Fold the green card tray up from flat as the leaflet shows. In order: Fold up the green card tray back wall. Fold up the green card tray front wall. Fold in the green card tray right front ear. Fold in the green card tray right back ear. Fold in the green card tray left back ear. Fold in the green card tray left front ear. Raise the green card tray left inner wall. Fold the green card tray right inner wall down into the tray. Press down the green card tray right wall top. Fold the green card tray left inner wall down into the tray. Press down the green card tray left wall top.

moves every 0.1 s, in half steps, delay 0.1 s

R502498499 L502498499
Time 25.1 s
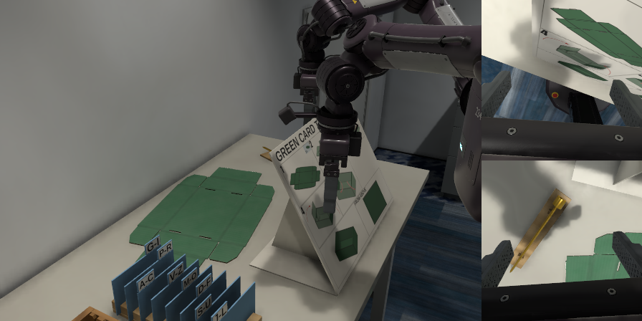C525 R541612548500600500478500402110e613532571 L536610442500600500522500598110e575531377

R502496499 L502496499
R502488499e495488497 L502488499e497488503
R502476499e496476499 L502476499e497476503
R504464499e496466499 L504466499e497466503
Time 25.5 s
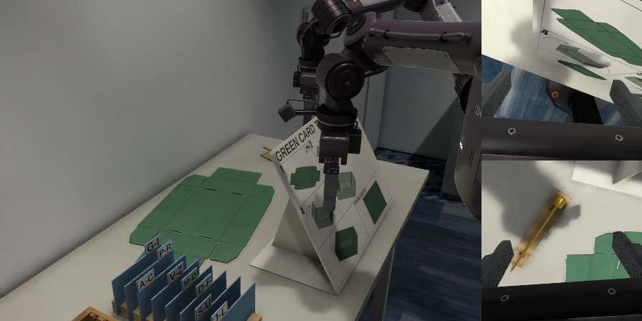C525 R541610548500600500478500402110e613531570 L536608442500600500522500598110e575530377

R504456499e495460497 L504456499e499460502
R501448498e497456495 L502448499e499456504
R501450498e495458495 L502450499e499456504
R502456499e495460497 L502456499e497458505
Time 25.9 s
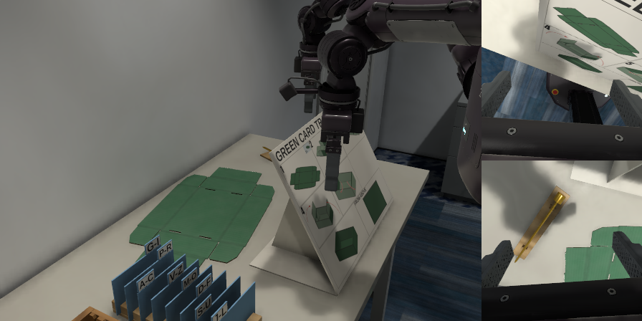C525 R541600548500600500478500402110e613522570 L536598442500600500522500598110e575521377

R502460501e495460497 L502460499e497460503
R502460499e495460497 L502460499e497460503
R502458499e495460497 L501458498e497460503
R502460499e496462499 L501460498e497460503
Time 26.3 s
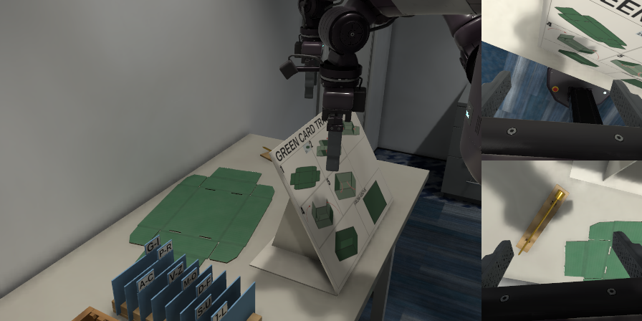C525 R541591548500600500478500402110e613513570 L536589442500600500522500598110e576512377

R504460499e496462499 L504460499e497460503
R504460499e496462499 L504460499e497460503
R502458499e495460497 L502460499e497460503
R502460499e493460498 L502460499e497460505
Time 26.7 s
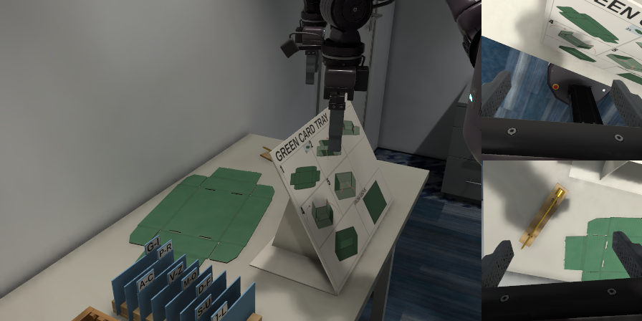C525 R541582548500600500478500402110e613504570 L536580442500600500522500598110e576503377

R502458499e495460497 L502458499e497460505
R502460499e495462497 L502460499e497460503
R502460499e495462497 L502460499e497460503
R504460499e494462500 L504460499e497462503
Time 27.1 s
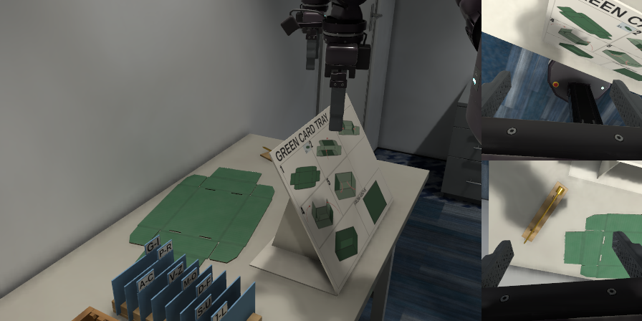C525 R541574548500600500478500402110e613495570 L536572442500600500522500598110e576494377

R504464499e494462500 L504464499e495462503
R502472499e492464500 L502472499e492464502
R502482499e492478500 L502484499e493476504
Re496492499 L502494499
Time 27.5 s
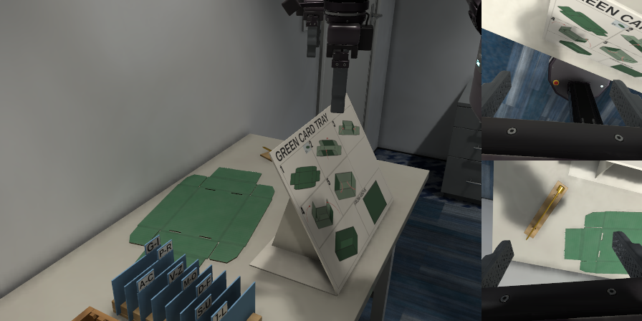C525 R541566548500600500478500403110e613487570 L536564442500600500522500598110e575486377

hold
hold
hold
hold
B501500499
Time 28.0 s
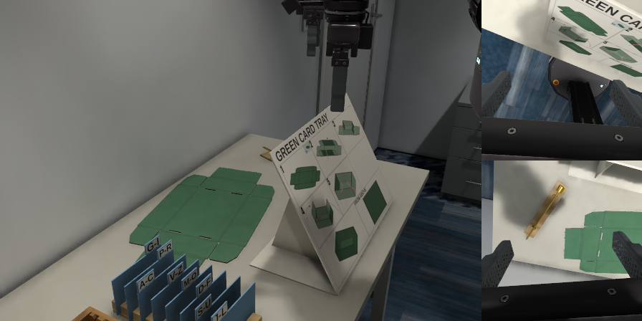C525 R541566548500600500478500402110e613486571 L536564442500600500522500598110e575485377

B506502495
B515505488
B525508480
B533510474
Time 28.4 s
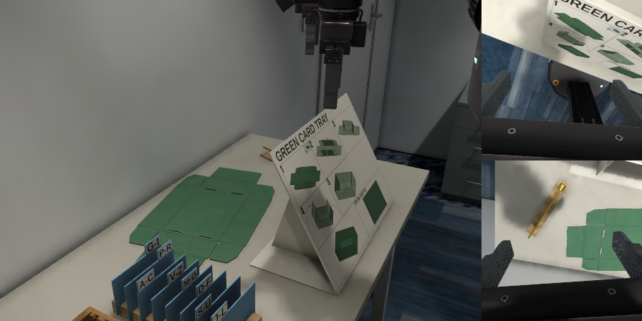C525 R540565550500600500475500403110e612486571 L532563444500600500525500597110e570485378

B539512469
B543513466
B545514464
B545514464
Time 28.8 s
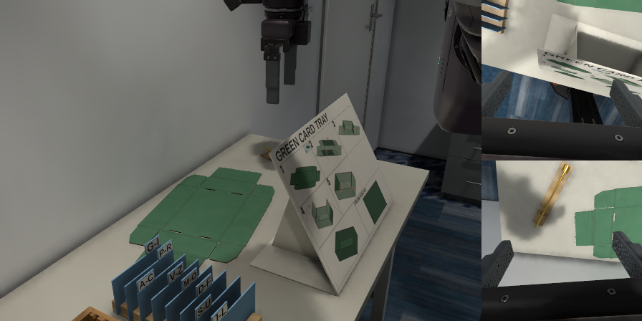C525 R529566559501600500466500406110e604486572 L511564454500600500534500594110e545485385

B543513466
B538511470
B532509474
B524507480
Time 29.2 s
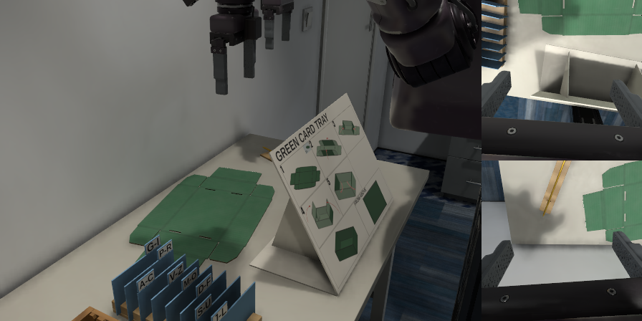C525 R520566569500600500457500410110e596486575 L491564467500600500543500590110e518485394

B515505488
hold
hold
hold
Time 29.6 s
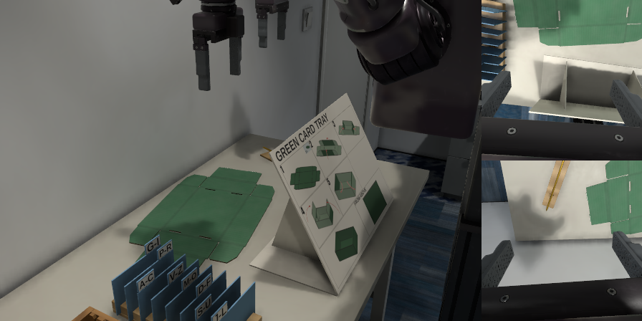C525 R518566573500600500454500411110e594486577 L486564472500600500546500589110e507485398

hold
hold
hold
hold
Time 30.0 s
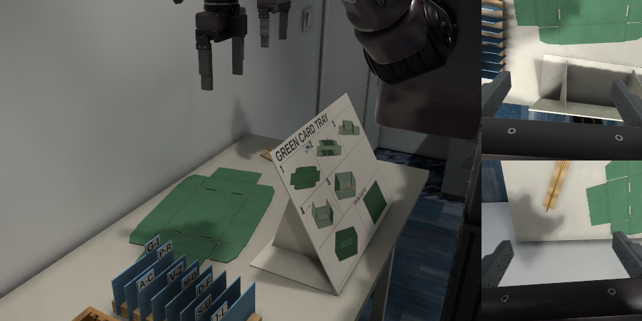C525 R519565572500600500454500411110e593486576 L487563471500600500546500589110e508485399

hold
hold
R493520479502482503460 L493522504500516500500
R478546460503464505460 L478548514502532499500
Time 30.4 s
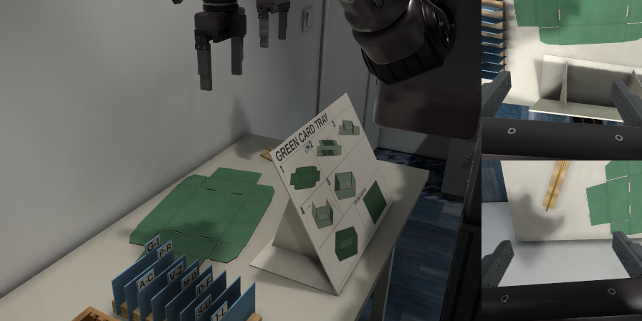C525 R518566572500600500456500410110e594486576 L486564471500600500548500588110e508485399

R465566446501452506460 L465566520502542499500
R459574436500444509500e453536515 L460576522502550499500
R461576430501440511460e447550520 L463578523502554499500e459532541
R464576428500438512460e446544510 L464578522503556501500e453548538
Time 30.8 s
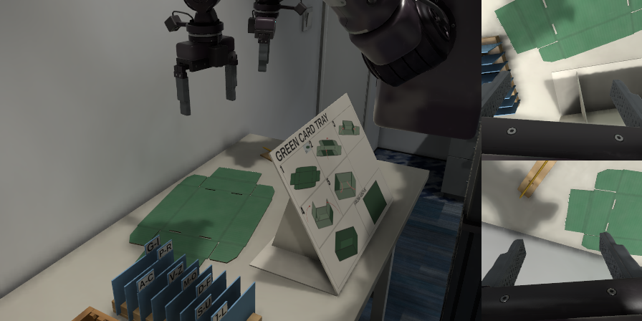C525 R511579561495600500487500401082e586491578 L480577475502600500571499570110e501488405

R464576428499438510460 L464578522503554501500e454554537
R463576426497440511460 L464578522502554499500e457556542
R462576427497440511460 L463578523502554499500e460560543
R463578429496438509460 L463580523502554499500e465560547
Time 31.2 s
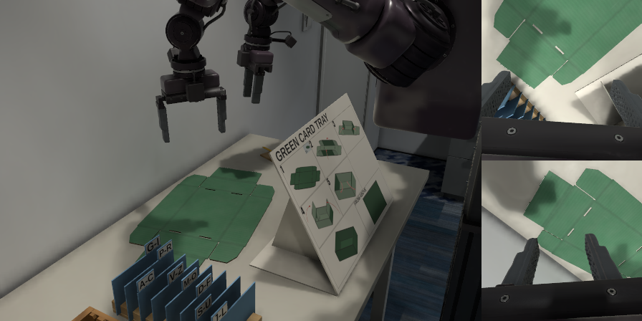C525 R501599543488599495539500408043e574498578 L470598481503600500595497530110e491499413

R463578429493438508464 L463580523500554500500e469562547
R464576428493440508500e437562482 L464578525500554500500e474564547
R467576429493440508500 L465578524502554499500e480562550
R468574431492440507500 L465574524502552499500e484564550
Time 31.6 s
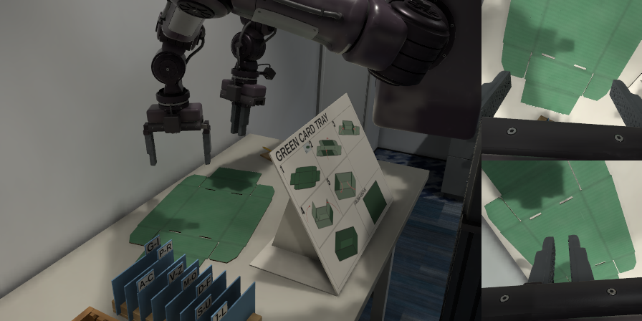C525 R493616527488598484577500436008e559508573 L461616487505600499599495488110e485513423

R472560442492450507500e450552464 L471562518500544500500e490554547
R481544458493464504500e466554480 L479546512501534502500e496540539
R493522479497482502500e483536491 L491522508501518502500e498522522
hold
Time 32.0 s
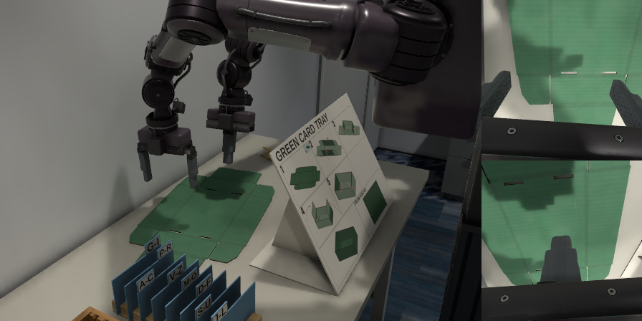C525 R487629516492597476594499466000e549520567 L454629491505600498591495459110e482524432

R503498501
hold
R503500501500500500500 L502498499
hold
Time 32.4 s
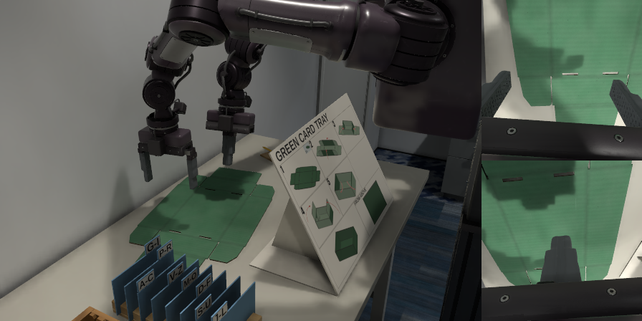C525 R487629516491597476594500466000e548521566 L455629491505600498591495458110e482525432

hold
R503498501
hold
L503496498
hold
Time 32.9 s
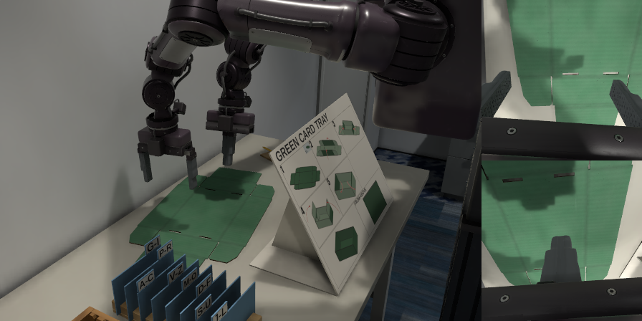C525 R487629516491597476594500466000e548521566 L455629491505600498591495458110e482525432

hold
R495522480493500504500 L505508504
R489550460485500506500 L507516508
R487572448481500506500 L506522510
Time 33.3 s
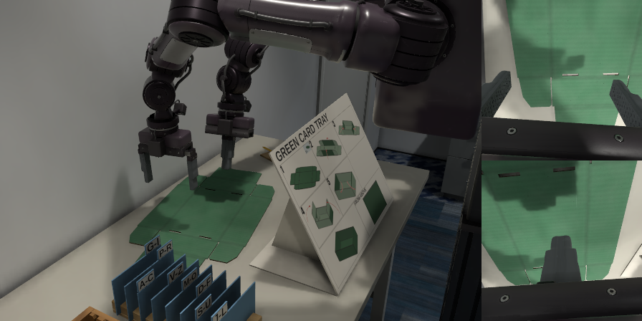C525 R486633513490595472594500466000e548523566 L455630491505600498591495458110e482525433

R486580446477500508500 L505526513
R492570465485500506500 L505528513
R500548491 L507528512
R503530501499500503500e494520490 L507528512
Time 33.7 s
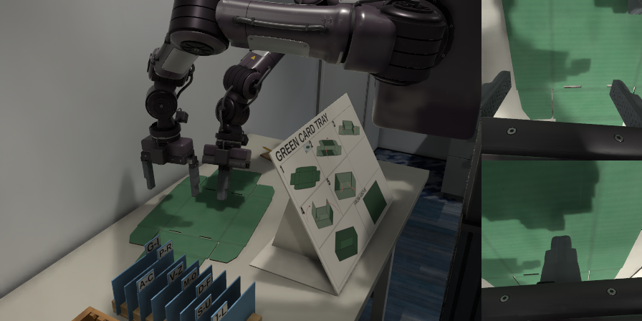C525 R483649504486591460594500466000e545539565 L455636494505600498591495458110e482529436

R504518500 L507526512
R502512499 L505520509
R502514499e500522496 L504516507
R503514501e502526499
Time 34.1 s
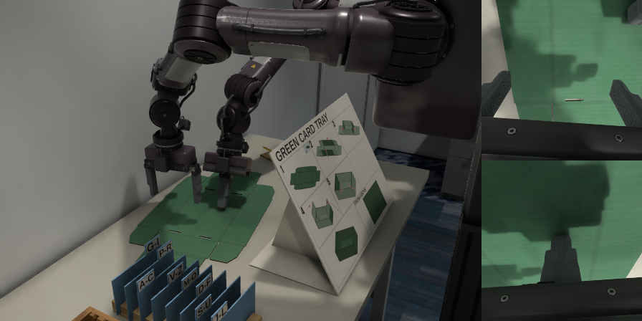C525 R483653504486591460594500467000e544542563 L456642497505600498591495458110e483533440

R503514501e501524497 L503500501
R503516501
hold
hold
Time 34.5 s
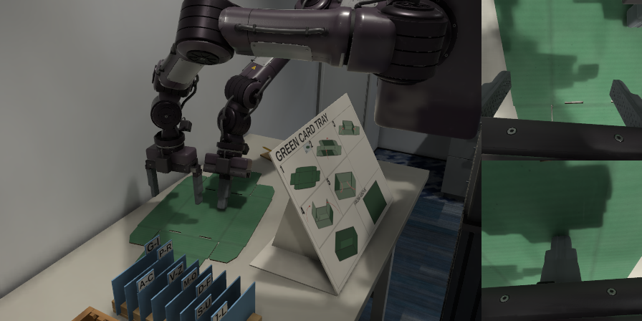C525 R483653504485590460594501467000e545545564 L457642497504600498591495458110e483534441

hold
R507514505 L505502513
R515512510 L508504527
R524512519 L513504539
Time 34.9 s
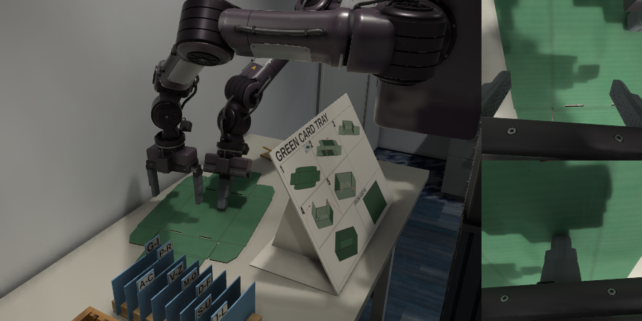C525 R483653504485590460594501467000e545545564 L457643499505600498591495458110e483535442

R534512524 L515506544
R540512530 L517512543
R539512529 L515518535
R531512522 L509522520
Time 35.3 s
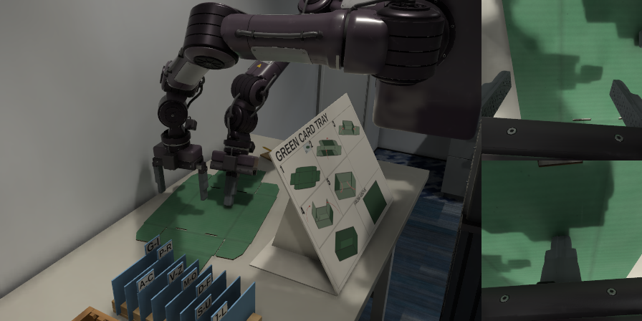C525 R487653507484590459594501466000e549544569 L459645507505600498591495458110e486538450

R525512516 L502524503
R520512512 L501514497
L501502497
hold
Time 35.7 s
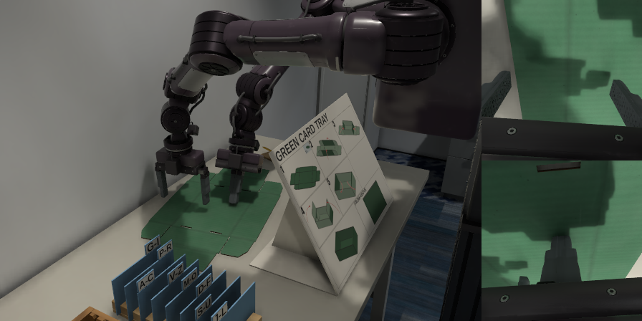C525 R490653510484590460594501466000e551543572 L460650509505600498591495458110e487542453

R512512505
hold
hold
R512514505 L493512492
R512516505 L486522487
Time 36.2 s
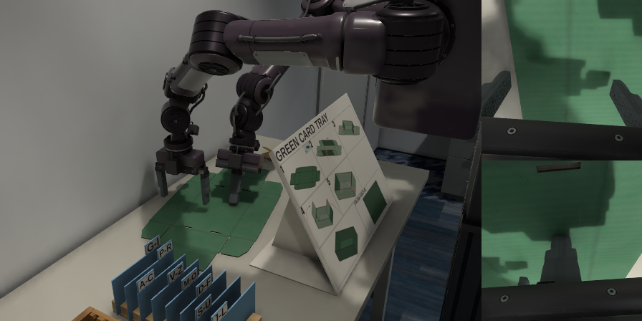C525 R490653510484590459594501466000e551543572 L460650509505600498591495458110e487541453

L490522490
L500514496
L516508496
L526502493
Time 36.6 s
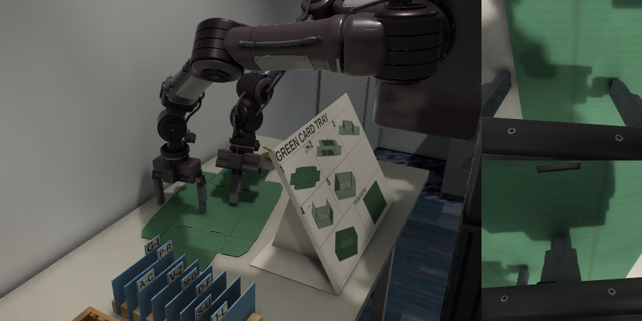C525 R490653510484590459594501466000e551544572 L458654507504600498591495458110e488545454

L521500493
L516500496501502497500
L512498498511502491500
L512496498523500485500
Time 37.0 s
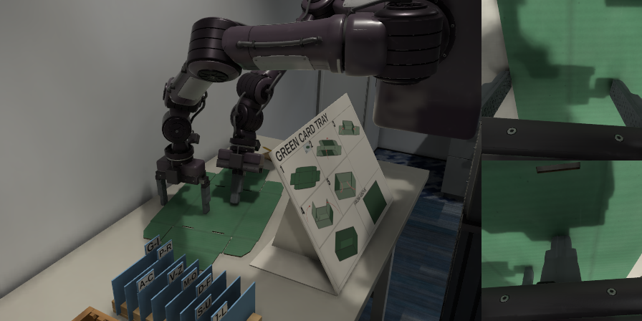C525 R491653510485590459594501467000e551543572 L460654507504600500591497459110e486544451

R505516504 L512496498531500482500
L512496498530500483500
L514496501517492490500
L516498507504482495500
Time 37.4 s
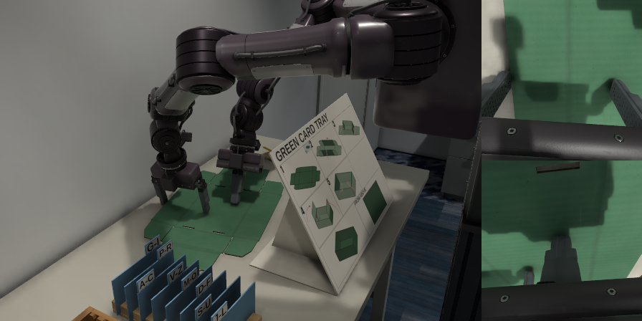C525 R491653510486590459594500467000e551543572 L460653506514597521592496460110e482545437

L518500511501478497500
L515498510501480497500
L515492503503490496500
L515486498504498495500
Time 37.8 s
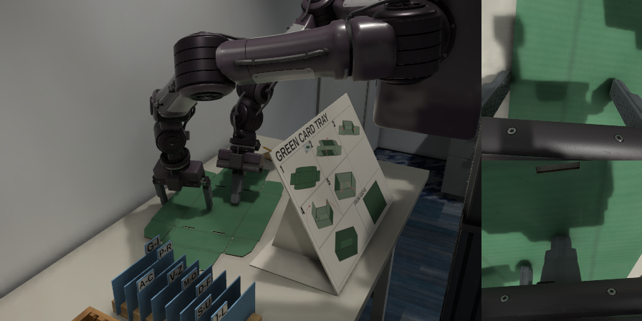C525 R491653510486590459594500467000e551543572 L461653508510596525597497475110e482547433

L517480497506500494500
L517478497509502495500
L519474496510502494500
L521470497512500493500
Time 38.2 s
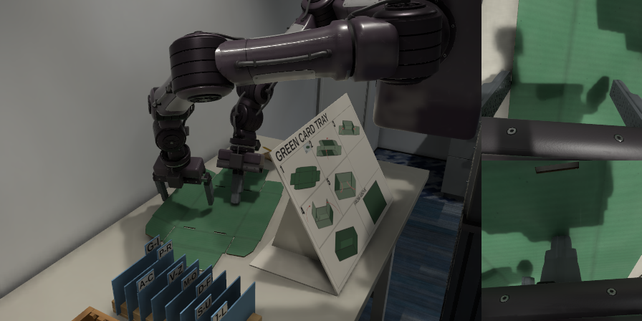C525 R491653510486590459594500467000e551543572 L462649508511595530597496475110e481546428

L525468495515500494500
L530468492515502494500
L538470490
L543474487
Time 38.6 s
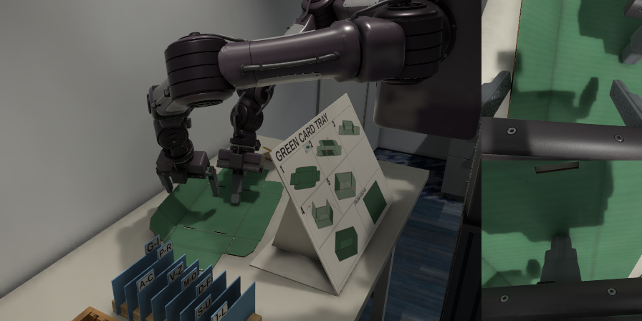C525 R491653510486590459594500467000e551543572 L467642506514591540597496475110e481544417

L549484486
L553492484
L552504482
L548514483
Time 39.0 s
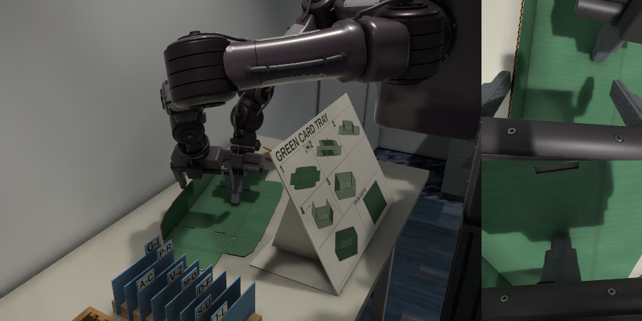C525 R491653510486590459594500467000e551543572 L476639503514591540597496475110e482543410

L539524487
L529530491
L517530493
L510528494
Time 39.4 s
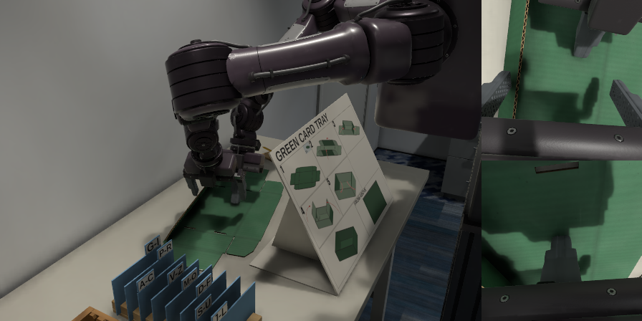C525 R491653510486590459594500467000e551544572 L483643501514590540597496474110e483545407

L507520496
L503508498
L497488502
L489468504e497482504
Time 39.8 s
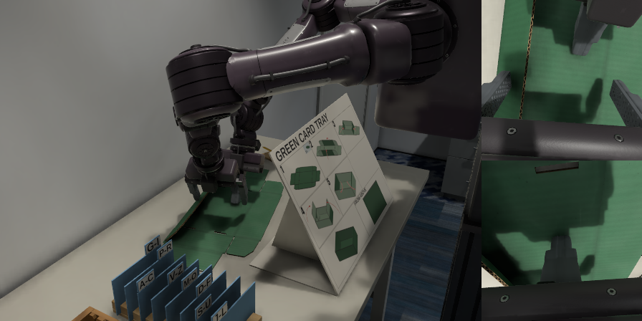C525 R491653510486590459594500467000e551544572 L483645501514591540597496474110e483547408

L485456506e496474505
L483454507e497474504
L490458506
L495466503
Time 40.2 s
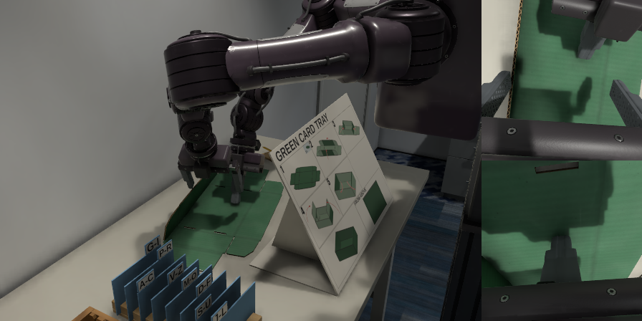C525 R491653510486590459594500467000e551544572 L479636502515591540597495474110e483542408

L500484500
L501494502
L501498502
hold
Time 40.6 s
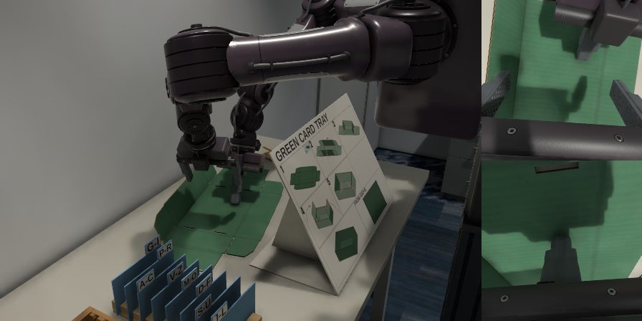C525 R491653510486590459594500467000e551543572 L479633502515591539596495474110e483540407

hold
hold
hold
L499500503
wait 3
R501500506502502499540 L510512497501502502460
